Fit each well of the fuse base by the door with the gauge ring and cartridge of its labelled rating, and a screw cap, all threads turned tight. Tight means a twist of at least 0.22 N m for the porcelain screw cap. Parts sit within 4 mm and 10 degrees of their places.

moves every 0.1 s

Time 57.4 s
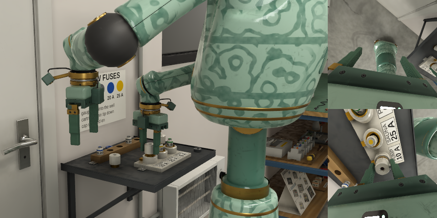C512 R490611591500600501585500448043e552537624 L453576507500600501519500598110e479514440

R500499500500439499500
R500500500500439500500
R500500499500439500500
R500499500500439500500
R500499500500439499500
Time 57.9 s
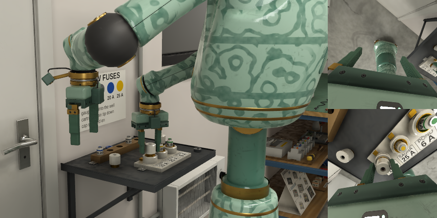C512 R490611591500600500584500554043e546532631 L453576507500600501519500598110e479514440

R500500500500439499500
R500500499500439500500
R500499500500439500500
R500499500500441500500
R500500499500452500500e495495503
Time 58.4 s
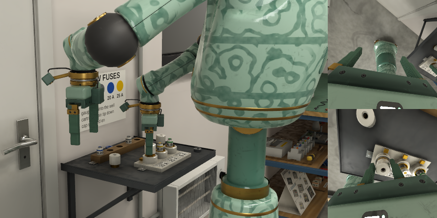C512 R490611591500600500491500600043e540527635 L453576507500600501519500598110e479514440

R500500500500466500481
R500500500500482499500
R500499499
hold
R500499499500504500500
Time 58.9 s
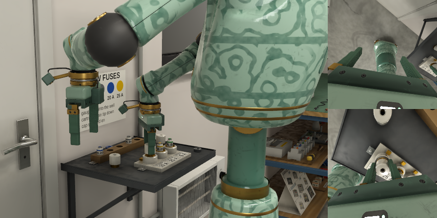C512 R490611591500600500469500595034e539526635 L453576508500600501519500598110e479514440

R500499499500524500500
R500499499500545500500
R500499499500557500500
R500500498499560501500
R500500498500561501500
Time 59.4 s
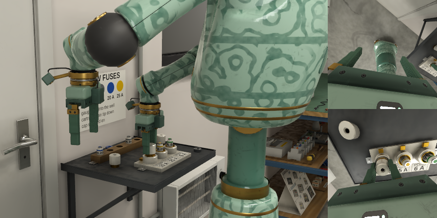C512 R490611592500600501553499585034e542529633 L453576508500600501519500598110e479514440

R500500498500562501500
R500500497499562501500e513512489
R500500497499562501500
R499500497500562501500
R499500497500562501500
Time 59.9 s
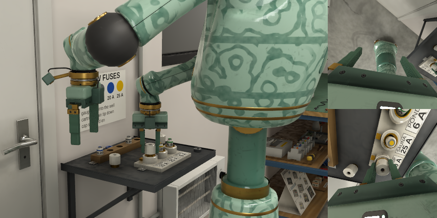C512 R491611592501600501599499489034e548534628 L453576508500600500519500598110e479514440

R498500497500562501500
R498500497500562502500
R498500497500562502500
R497500497500562502500
R497500498500562502500
